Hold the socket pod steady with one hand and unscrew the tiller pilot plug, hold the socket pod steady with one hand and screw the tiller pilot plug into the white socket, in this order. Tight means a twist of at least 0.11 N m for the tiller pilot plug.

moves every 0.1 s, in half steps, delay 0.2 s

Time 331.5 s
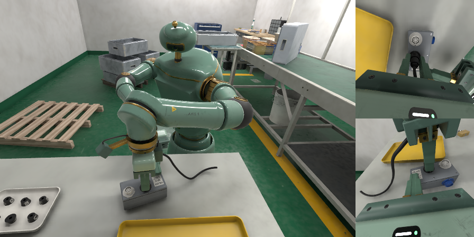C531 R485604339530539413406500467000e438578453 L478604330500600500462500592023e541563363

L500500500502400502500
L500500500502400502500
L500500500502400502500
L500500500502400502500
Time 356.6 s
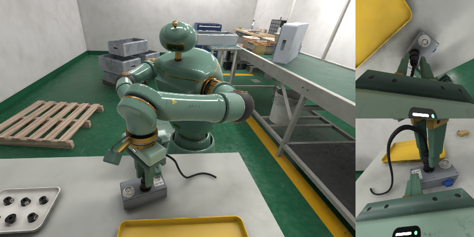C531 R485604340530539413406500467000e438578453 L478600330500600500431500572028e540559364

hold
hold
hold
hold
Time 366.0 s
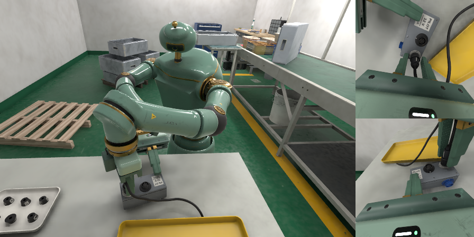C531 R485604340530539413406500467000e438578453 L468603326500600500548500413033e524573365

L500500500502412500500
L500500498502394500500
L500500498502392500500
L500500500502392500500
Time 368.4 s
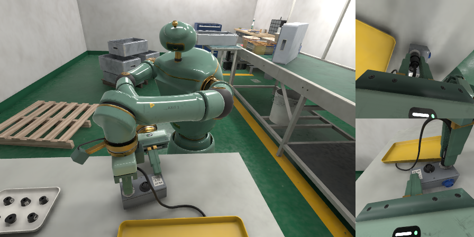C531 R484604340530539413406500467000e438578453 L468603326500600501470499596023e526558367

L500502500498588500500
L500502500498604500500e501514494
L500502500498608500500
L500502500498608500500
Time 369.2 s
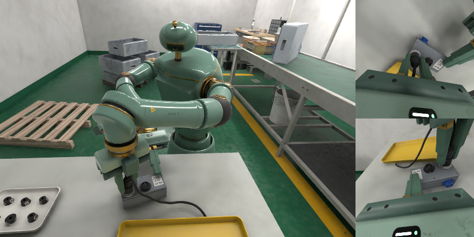C531 R484604340530539413406500467000e438578453 L468603326500600501589500545023e526565365

L500500500498608500500
L500500500498608500500
L500502500498610500500
L500502500500608500500
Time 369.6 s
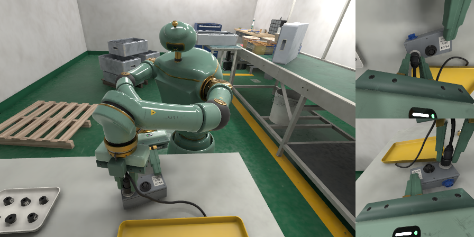C531 R485604340530539413406500467000e438578453 L468603326500600500593500464023e525568365

L500500500500600500500
L502500500500562500500
L502500500500520500500
hold
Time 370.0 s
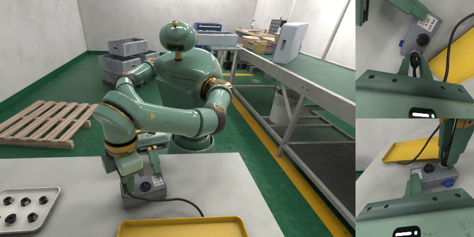C531 R484604339530539413406500467000e438578453 L468603326500600500550500413023e523572365

L500500500500500500500
hold
L500500500500500500510
hold
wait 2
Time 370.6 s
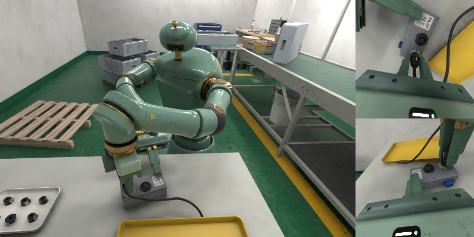C531 R485604340530539413406500467000e438578453 L468603326500600500548500412034e523572365

L500500500500492500500
L500500500500454500500
L502500498502412500500
L502502498502394500500
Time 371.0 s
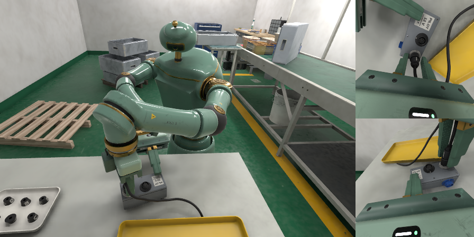C531 R485604340530539413406500467000e438578453 L468603326500600500555500416033e524571365

L500500500502392500500
L500500500502392500500
L500500500500392500500
L500500498500392500500
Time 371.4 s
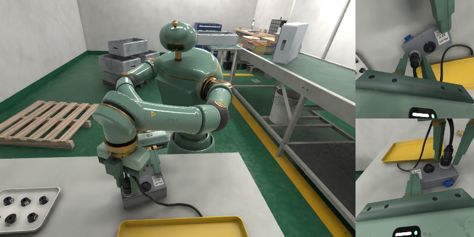C531 R484604340530539413406500467000e438578453 L468603326500600501598500482033e525567365

L500500500502392502500
L500500500502394502500
L502500498500394500500
L500500500500392500500
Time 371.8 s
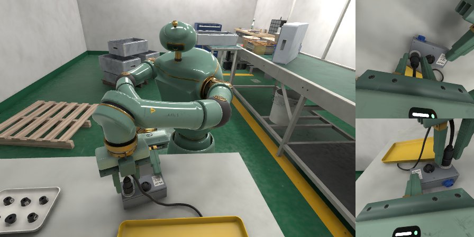C531 R485604340530539413406500467000e438578453 L468603326500600501579500561033e526564366

L500500500502392500500e504476507
L502500500502392502500
L500500498502400502500
L500502498502438500500
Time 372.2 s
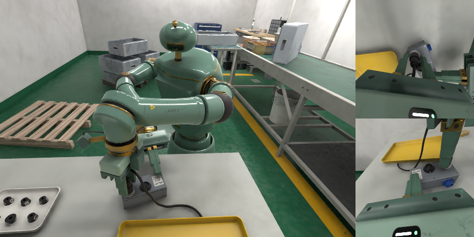C531 R485604340530539413406500467000e438578453 L468603326500600500508500600033e527559367

L500502500
hold
L502500500500500500494
hold
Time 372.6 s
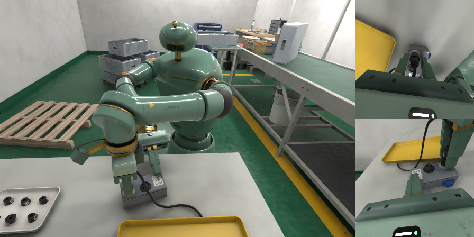C531 R484604340530539413406500467000e438578453 L468603326500600501470499595033e526558367

L500502498500502500494
hold
L500502498498500500494
hold
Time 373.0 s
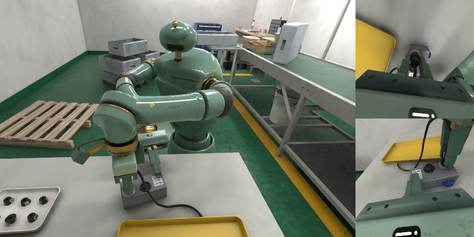C531 R485604340530539413406500467000e438578453 L468603326500600501471499596024e526558367

L500502498500508500494
L500502500500546500500
L498502500498586500500
L498502500498606500500
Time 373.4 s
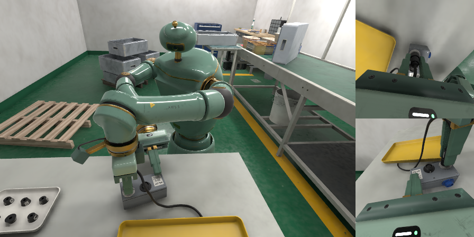C531 R485604340530539413406500467000e438578453 L468603326500600501478499598023e527559367

L500502498498610500500
L500502498498608500500e499514496
L500502498498608500500
L500502500498610500500
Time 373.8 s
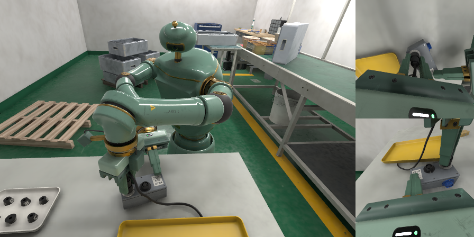C531 R484604340530539413406500467000e438578453 L468603326500600501554499584023e526563366

L500502500498608500500
L500502500498608500500
L500502500498610500500
L502502500500608502500
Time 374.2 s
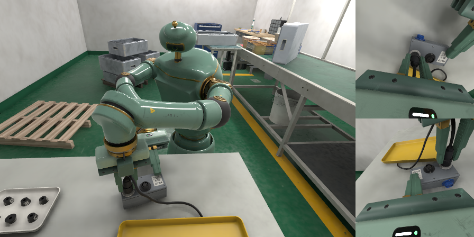C531 R484604340530539413406500467000e438578453 L468603326500600500599499516023e525567365

L502502500500608500500
L502502500500608500500e496514499
L502502500500600500500
L502502500500562500500
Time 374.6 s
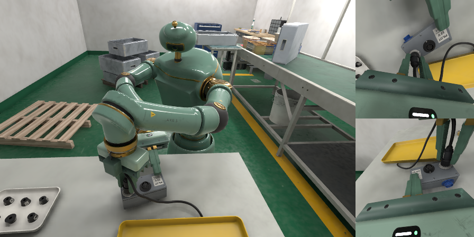C531 R484604340530539413406500467000e438578453 L468603326500600500577500437023e524571365

hold
L502502500500504500500
hold
hold
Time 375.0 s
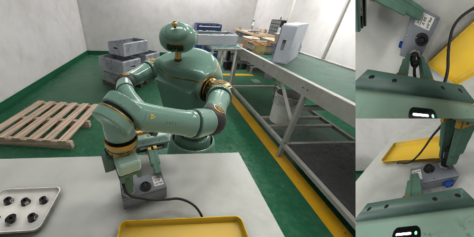C531 R485604340530539413406500467000e438578453 L468603326500600501548501413023e523572365

L502502500500498500510
hold
hold
hold
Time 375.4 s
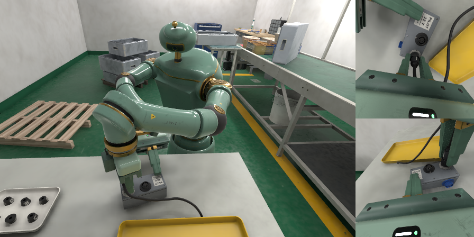C531 R485604340530539413406500467000e438578453 L468603326500600500548500412033e524572365

L500500498500492500500
L500500498500454500500
L500500500502412500500
L500500500502394500500
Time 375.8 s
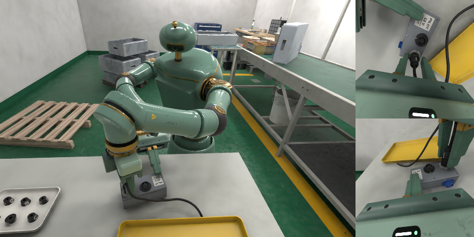C531 R485604340530539413406500467000e438578453 L468603326500600500555500417033e524572365

L502500498502392500500
L500500498502392500500
L500500500500392500500
L500500500500392500500
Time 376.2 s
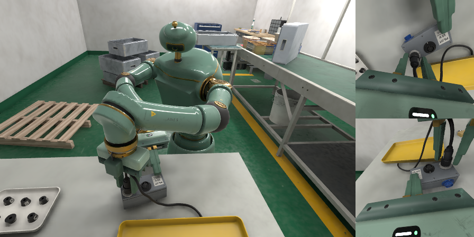C531 R484604340530539413406500467000e438578453 L468603326500600501598500481033e525567365

L502500500502392502500
L500500500502392502500
L500500498502392500500
L500500498502392500500e499476506
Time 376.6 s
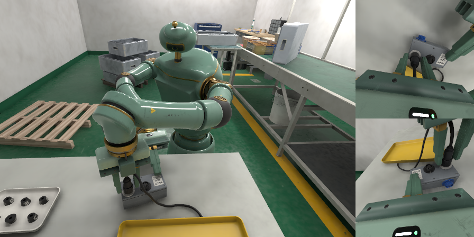C531 R485604340530539413406500467000e438578453 L468603326500600500579500561033e527564365

L500502500500392500500
L502500500500392500500
L502500500502400502500
L500502500502440500500
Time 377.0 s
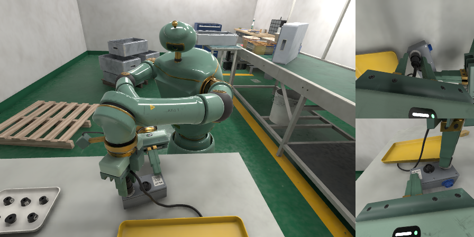C531 R485604340530539413406500467000e438578453 L468603326500600500508500600033e527559367

L500500500500480500500
hold
L502502498500500500494
hold
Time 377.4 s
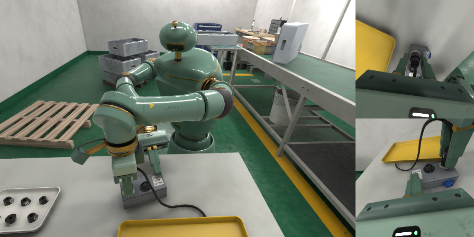C531 R484604340530539413406500467000e438578453 L468603326500600500470500595033e527558367

L500502500500502500494
hold
L500500500500500502494
hold
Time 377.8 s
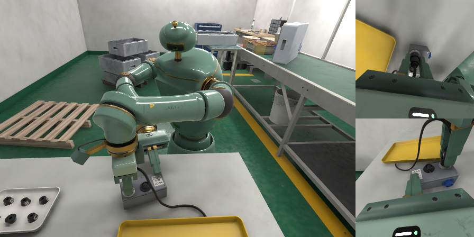C531 R485604340530539413406500467000e438578453 L468603326500600500471500596024e527558367

L500500500500508500494
L500500500500546500500
L500502500500586500500
L500502500498604500500
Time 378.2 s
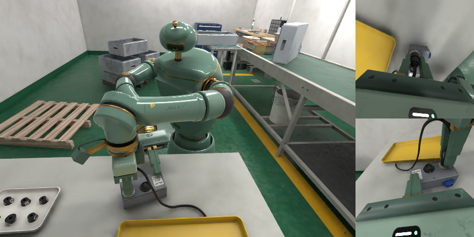C531 R485604340530539413406500467000e438578453 L468603326500600500478500598023e527559367

L500502500498608500500e499514494
L500502498498608500500
L500502498498608500500
L500502500498608500500
